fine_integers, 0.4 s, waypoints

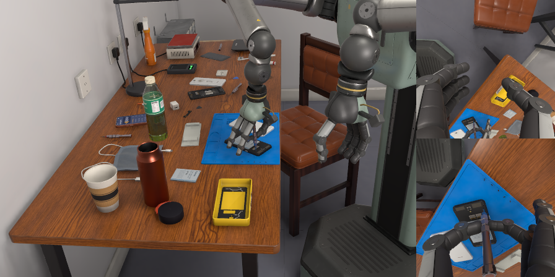R 466 -96 65, 2 -11 -99, 98 19 -1, 5, tips 0 -13 129, 23 81 144, 0 10 131, -23 81 144. L 472 292 216, 18 0 -98, 98 -2 18, 52, tips 0 36 145, 23 -34 146, 0 -34 146, -23 -34 146. Base. Camera 1056 971 770, -33 -80 -49, -90 42 -8
46574,-9615,6474,19489,23584,-1120,501,0,-1288,12889,2303,8099,14428,0,982,13064,-2303,8098,14429,47221,29183,21617,21433,21119,2015,5249,0,3591,14520,2303,-3420,14641,0,-3428,14648,-2303,-3447,14625,0,0,0

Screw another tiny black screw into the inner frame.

46501,-9373,6532,13977,27079,-868,0,0,901,11200,2303,8152,14386,0,-2319,9776,-2303,8152,14387,47210,29205,21596,21434,21123,2017,5233,0,3600,14512,2303,-3430,14634,0,-3405,14656,-2303,-3428,14670,9,-2,1
